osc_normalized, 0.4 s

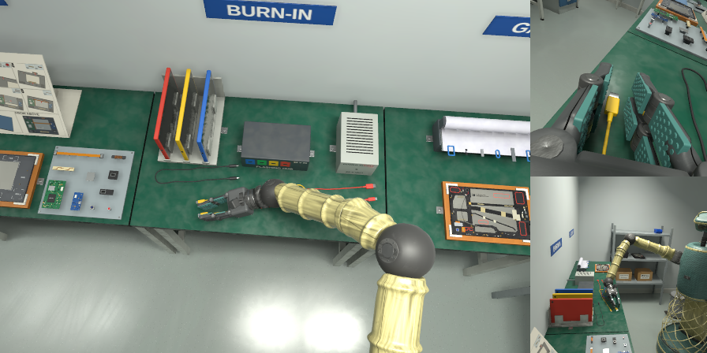R 857 -136 38, 23 90 -36, 97 -24 0, 25. Base. Camera 468 -171 1306, 31 -13 -94, -39 -92 0

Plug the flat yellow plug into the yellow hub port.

[0.002, -0.004, -0.058, 0.000, 0.000, 0.000, 0.55, 0.000, 0.000, 0.000]
